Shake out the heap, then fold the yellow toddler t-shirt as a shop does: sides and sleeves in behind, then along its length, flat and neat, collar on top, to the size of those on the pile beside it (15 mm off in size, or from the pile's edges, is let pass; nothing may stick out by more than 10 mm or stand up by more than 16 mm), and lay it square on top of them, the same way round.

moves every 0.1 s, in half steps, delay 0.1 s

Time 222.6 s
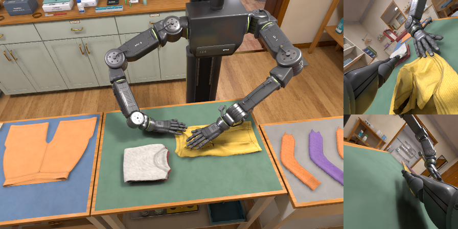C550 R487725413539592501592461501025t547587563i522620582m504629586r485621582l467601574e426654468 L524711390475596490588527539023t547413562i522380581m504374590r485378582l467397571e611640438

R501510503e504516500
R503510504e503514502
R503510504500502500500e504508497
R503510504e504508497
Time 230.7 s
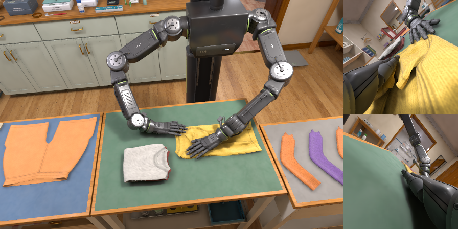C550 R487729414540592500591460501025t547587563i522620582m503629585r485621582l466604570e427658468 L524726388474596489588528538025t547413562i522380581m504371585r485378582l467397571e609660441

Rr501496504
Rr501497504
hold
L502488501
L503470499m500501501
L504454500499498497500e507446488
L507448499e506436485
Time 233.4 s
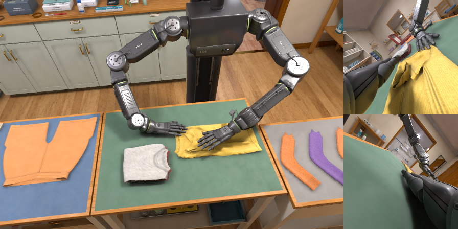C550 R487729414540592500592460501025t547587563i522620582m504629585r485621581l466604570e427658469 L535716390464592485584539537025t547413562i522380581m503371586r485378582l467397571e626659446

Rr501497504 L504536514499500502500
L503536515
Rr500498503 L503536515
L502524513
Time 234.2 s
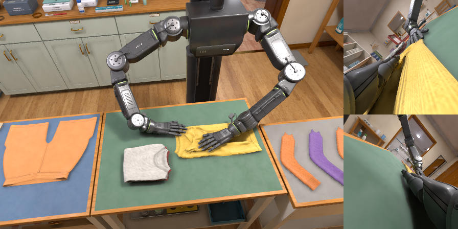C550 R487729414540592500592460501025t547587563i522620582m504629585r485622582l466604570e427658469 L536726394463591484584541536025t547413562i522380581m503371586r485378582l467397571e627668450

hold
Rm500486513 L501502503
L501506503
L501510503
Rm500486512 L501510503
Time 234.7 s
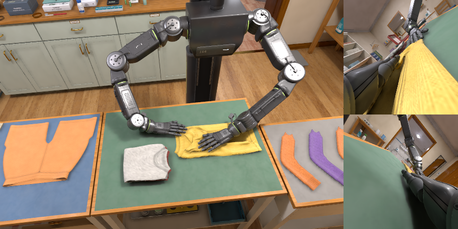C550 R487729414540591500591460501025t547587563i522620582m504629586r485622582l466604570e427658469 L536726394463591484584541536025t547413562i522380581m503371586r485378582l467397571e627668450

L501510503
L501510503e495506502
L501510503
L501510503
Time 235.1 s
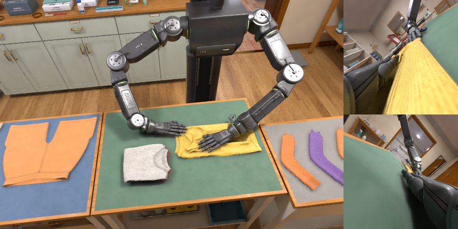C550 R487729414540591500591460501025t547587563i522620582m504629586r485622582l466604570e427658468 L536728394462591484584541536025t547413562i522379581m503371585r485378582l467397571e626670451

hold
Li501501502
Li501502503m501502502r500501501
Li501503504
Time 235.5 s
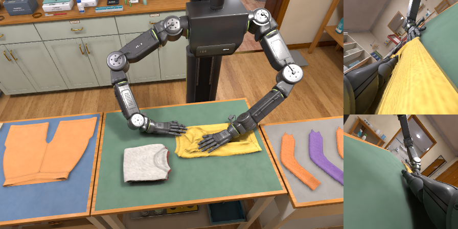C550 R487729414540591500591460501025t547587563i522620582m504629586r485622582l466604570e427658468 L536729394462591484583541536026t547413562i522378579m503370584r485377581l467397571e626671451

hold
Li501503504m501502502r500502501
R501502503 L502498501m501502503
R501478503 L502474501
R502454501r501498503 L502448501i501502502r500501502
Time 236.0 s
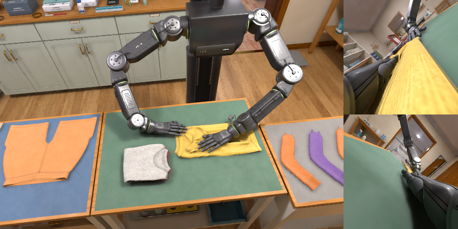C550 R487729414540592500592460501025t547587563i522620582m504629586r485621582l466604570e427658468 L536729394462591484583542536026t547413562i522378580m504371585r485379581l467397571e626671451

R502434501501502510500m500489510 L500428500503500495500r500501502
R504424500501504514500m500495505r500501499 L503422499505500491500i500499499m499499499r500499500
R508422498502508517500m500504497r499502497 L508422498506500485500e494380465
R514424496501510519500m500511490 L514424492507500483500e489384471
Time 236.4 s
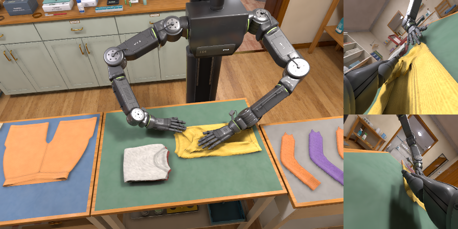C550 R487720414536593500593464499019t547587563i522620582m504616597r486620584l466604570e424653471 L536719394464592485584539537023t547413562i523382584m504372587r485379583l467397571e628658446

R517426494502510522500m500511489e492462502 L520424488508500482500i499498498m500499499
R521428491502510522500r500502497e497470498 L525426484508500482500i500498497m500500499
R525428489502510522500e501470489 L531426481508502482500
R526436490501510519500m500501499 L531434481507502483500i500499498
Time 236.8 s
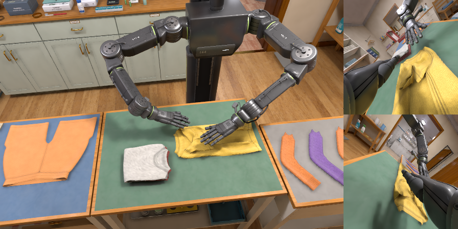C550 R489707412524597499597476493024t547587563i522620582m504628587r485620585l466604570e422646473 L539706392474596489588528539025t547413562i523379582m503371586r485378582l467397571e627638442

R518456492 L524456486506500490500i500499499
R511478497 L513476493503500495500
hold
R502498501500500500500 L501498503i500499498m500500501
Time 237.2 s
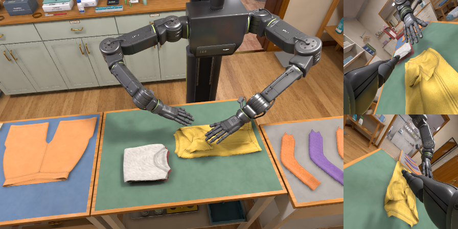C550 R492698410515599498598485489025t547587563i522620582m504629586r485619585l466604570e422643471 L544698389481598492590520539025t547413562i523379582m503371585r485378582l467397571e627632443

hold
hold
Li500499499m500501500
Li500501500m500499499
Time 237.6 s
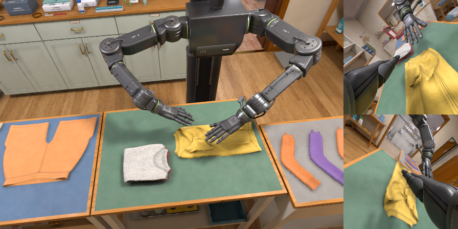C550 R492698410515599499598485489025t547587563i522620582m504629586r485619585l466604570e423643471 L544698389482598492590520539025t547413562i522380583m503371586r485378582l467397571e627632443

Lt503502501i499502502m500501500
Lt516518511i496509509m499522516r500510508l500502502
Lt517543527i493519516m500561518r502543519l502520514
Lt497565537i492526517m501583489r505577501l510555510
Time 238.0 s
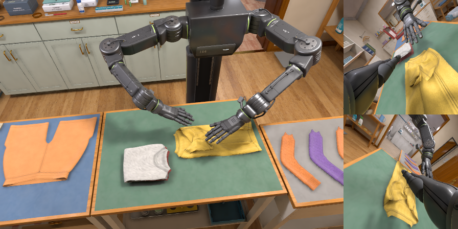C550 R492698410515599499598485489025t547587563i522620582m504629586r485619585l466604570e423643471 L544698389482598492590520539024t552417565i521383586m503377591r485381585l467397572e627632443

Lt459576531i494522512m502564463r506572467l515565484
Lt454558516m501530465r504541456l511545465
Lt464534502i499504502l508515472
Lm501502494l504501489
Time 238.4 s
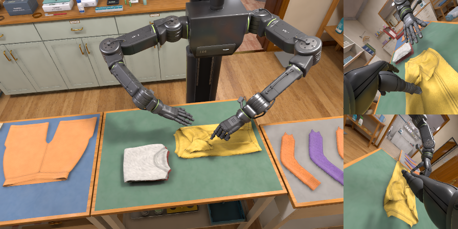C550 R492698410515599499598485489025t547587563i522620582m504629586r485619585l466604570e423643471 L544698389482598492590520539048t530497606i513410603m505462570r491465566l479467564e627632443

Lt492505498m501500495r500500497l501500496
Rr500501499 Lt497502499m500500496l500499497
Rt511490506i498495506m499490509r500496503 Ll500500498
Rt519468520i495488512m499454520r501470516l501488510 Ll500500499
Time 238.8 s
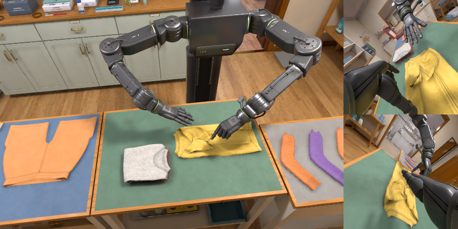C550 R492698410515599499598485489025t547587563i522620582m504629586r485619585l466604570e423643471 L544698389482598492590520539060t513510603i513411604m505463563r492466556l482467551e627632443

Rt508443534i492475519m500420501r504431507l507456517
Rt476427536i493475516m502426470r506423473l514434495
Rt454434523i496481510m503458459r505450457l513446470
Rt461458508l515476467
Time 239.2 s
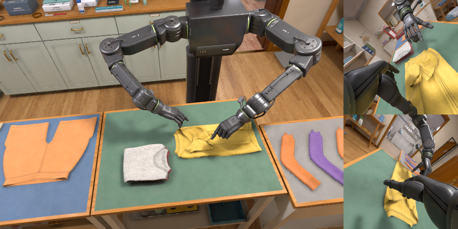C550 R492698410515599499598485489027t558534597i514598600m504549589r489549591l468556586e423643471 L544698389482598492590520539061t513511603i513411604m505464562r492466555l482467550e627632443

Rt475480499l505497482
Rt488491497m500499497r500500495l501500494
R512498502t494503500i500497501l500500496 L508498502t500491501i500504501
R545494505498496503500t497511500i499491501 L525496500498502499500t500485502i500509502
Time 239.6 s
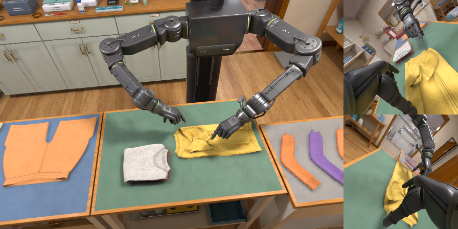C550 R492698410515599499598485489059t515492604i513589604m505537563r492534558l482533552e423643471 L544698389482598492590520539061t513511603i513411604m505464562r492466555l482467550e627632443

R578492507497494505500i499489501r500500499 L542494498497506498500t500484501i500512501
R601488508496494507500t500507500i500488500 L555492496495508497500t500487500i500513500
R607488509496494507500t500505499i500488500 L559490496495508497500t500489500i500511500
R607488509496494507500t500504499i500488500 L559490496495506497500t500489500i500512500
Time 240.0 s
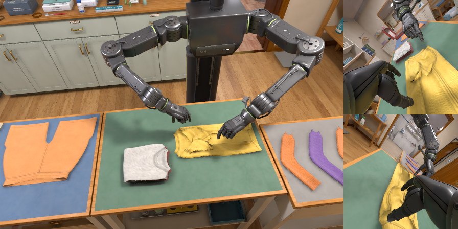C550 R503698411513599498599487492041t513503606i512576605m505537563r492534556l482533550e426644466 L549697388482598491591520536037t513494605i513425605m505464562r492466555l482467550e632634445

R606490511497494505500t500509499i500489500e551500430 L558490498495506497500t500495500i500511500
R607488509495494504500t500510500i500495500e556494428 L558490498495506497500t500498500i500505500
R607488509495494504500t500509500i500497500 L558490498495508497500t500498500i500503500
R607488509494494506500t500501500i500495499m500500499 L558492498495508497500t500497499i500505499e529506518
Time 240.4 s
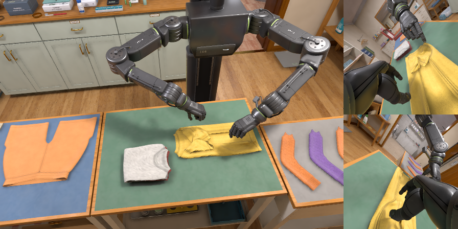C550 R521696412509600496599491496026t513512605i513563605m505537563r492534556l482533550e434644454 L560695387484598489593519532022t513485605i513437605m505464562r492466555l482467550e639636449

R605490508496494507500i500499500m500500499 L559492496495508497500t500501500i500501500
R605488508496494507500t500500499m499500500 L558492495496508495500t500498500i500503500
R594490509495494504500t501508499i501494499m500500499r500500499 L552492497496506495500t500500501i500499500
R562492507t500503500i500499500m500500501r500500499 L532492500t500499500
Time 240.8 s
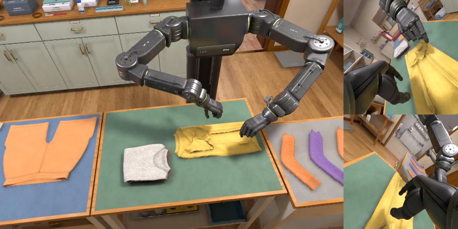C550 R540694413505600495600495500023t513514604i513562605m505536562r492534556l482533550e447643442 L570694387485598487595518527020t513484604i513439605m505464562r492466555l482467550e644637453

Rt500504500i500496500m501500500 L515496502
Rt499499501i499503501m500500501r500500501
hold
Rt500499500i500503500
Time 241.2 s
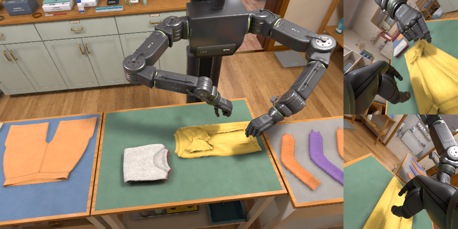C550 R548693414504600493600496501017t513518604i513559605m506536562r492534555l482533550e453643438 L574693386486598485595517525019t513483604i513439605m505464562r492466555l482467550e646637454

hold
hold
R499500502 L498498503
hold
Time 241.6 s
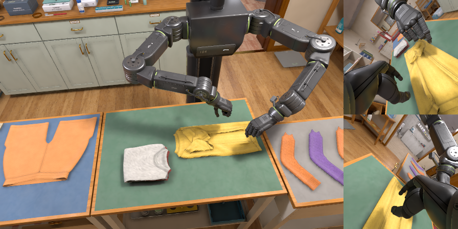C550 R548693414504600493600496501019t513517604i513561605m505536562r492534556l482533550e453643438 L574694386486598486595517525019t513483604i513439605m505464562r492466555l482467550e646637454

hold
hold
R532508504499498502500e533498482 L512508502498504499500
R563518505498498503500e561502468 L526516503497508498500
R590524507497496505500e588504457 L536524502495512497500
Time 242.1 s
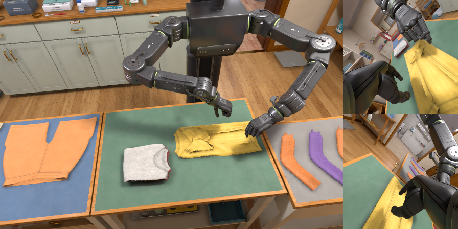C550 R548694414504600493600496501019t513517604i513562605m505536562r492534556l482533550e454643437 L574694386486598485595517525019t513483604i513438605m505464562r492466555l482467550e646637454

R596526508496496507500 L541526500493512496500
R598524509496496507500 L540526502493512496500
R597524511497496505500 L538524501493510496500
R595524510495496504500 L537526503496510495500
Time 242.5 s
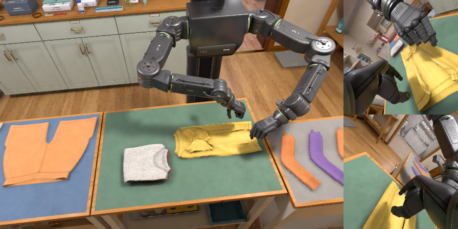C550 R565698415500600492600501504019t513517604i513562605m505536562r492534556l482533550e469644430 L581698386487598483597516517019t513483604i513438605m505464562r492466555l482467550e648641456

R589524508 L534524501496510495500
R563516505496498503500 L524518502497508496500
hold
hold
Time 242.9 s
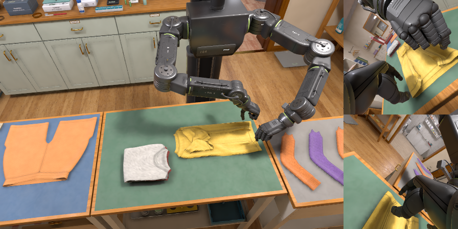C550 R580703416497599490600503506019t513517604i513562605m505536562r492534556l482533550e485646427 L588703386488597481598514511019t513483604i513438605m505464562r492466555l482467550e649645458

R498498503
hold
hold
hold
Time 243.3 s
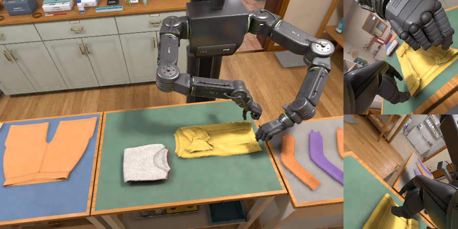C550 R581703416497599490600504506019t513517604i513562605m505536562r492534556l482533550e487647427 L588703386488597481598514510019t513483604i513438605m505464562r492466555l482467550e650645458

R503512502499500502500e512502500 L494510499
R506526501498502503500e516506500 L488524498
R508538502499502506500e525512500 L488536498
R505540503e522516501 L489538499
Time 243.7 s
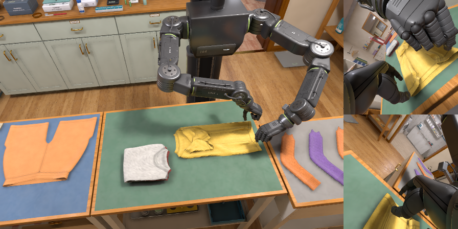C550 R582705416496599489600504506019t513517604i513562605m505536562r492534556l482533550e488647427 L587705386488597481598514510019t513483604i513438605m505464562r492466555l482467550e649646457

R503540504498500503500 L495540502
R500536504 L495536504
R500526504 L497526505
R498512503500500500500
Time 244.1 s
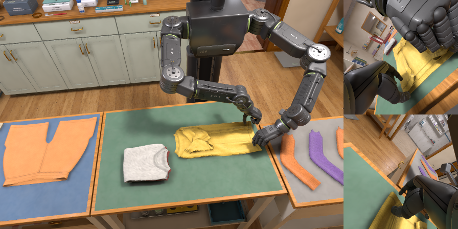C550 R583712416494599489600507505019t513517604i513562605m505536562r492534556l482533550e491650428 L586712385488598481598514510019t513483604i513438605m505464562r492466555l482467550e647650456

hold
hold
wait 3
R496498503
L497498501
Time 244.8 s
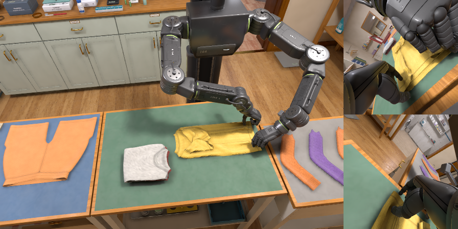C550 R583714416493599489600507505019t513517604i513562605m505536562r492534556l482533550e491651428 L586714386488597481598514510019t513483604i513438605m505464562r492466555l482467550e647651456

hold
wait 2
R499500502 L498500503
R499504502 L498504503
R497508501 L497508501
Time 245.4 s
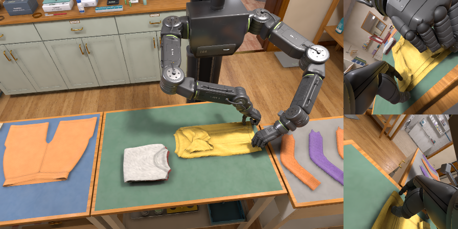C550 R583714416493599489600507505019t513517604i513562605m505536562r492534556l482533550e491651428 L586714385488597481598514510019t513483604i513438605m505464562r492466555l482467550e646651456

R497510501 L497510501
R497510501 L497508501
R497508501 L497506501
hold
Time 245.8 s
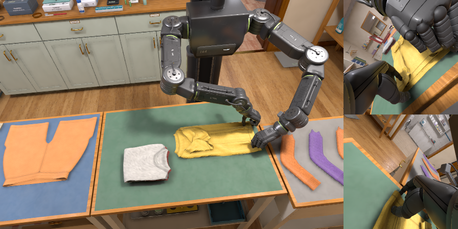C550 R583715416494599489600507505019t513517604i513561605m505536562r492534556l482533550e491651428 L586715385488597481598514510019t513483604i513438605m505464562r492466555l482467550e646652456

R497506501
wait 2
R497504501t500505500i500496500 L499502502499500502500t500496500i500504500
hold
Ri500496500 Lt500495500i500504500
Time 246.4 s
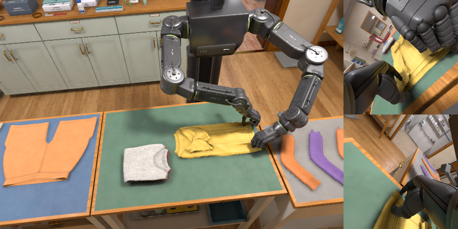C550 R583715416494599489600507505018t513518604i513561605m505536562r492534556l482533550e491652428 L586715385488597481599514510019t513483604i513439605m505464562r492466555l482467550e646652456

R497504501t500505500i500495500 Li500504500
Ri500495500 Lt500495500i500504500
R497502501t500505500i500494500 Lt500495500i500504500
Rt500505500i501493500 Lt500494500i500504500
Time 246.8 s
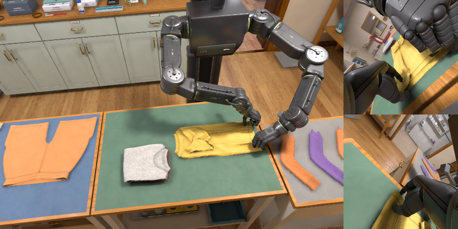C550 R583715416494599489600507505014t512521605i512560606m505536562r492534556l482533550e491652428 L586715385488597481598514510014t512481605i513444605m505464562r492466555l482467550e646652456

Rt500505500i501492500 Lt500494500i500504500
Rt500506499i501492499 Lt500494499i500504500
R496504503t500507499i501491499 Lt501493499i500505500
Ri501492499 Li500505500
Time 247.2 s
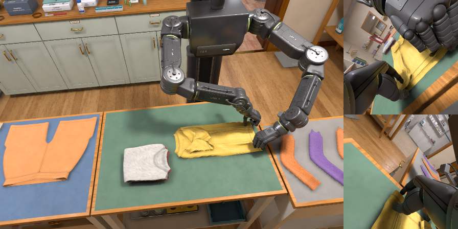C550 R583715416494599489600507505008t512525605i513554606m505536562r492534556l482533550e491652428 L586715385488597481598514510008t512476605i513448605m505464562r492466555l482467550e646652456

Ri501494500 Lt501495500i501506500
R499502502t501500500i501495500 Li501506500
Ri501495499 L499502502t500496500i501507499
Ri501494499 Lt500495500i501508498
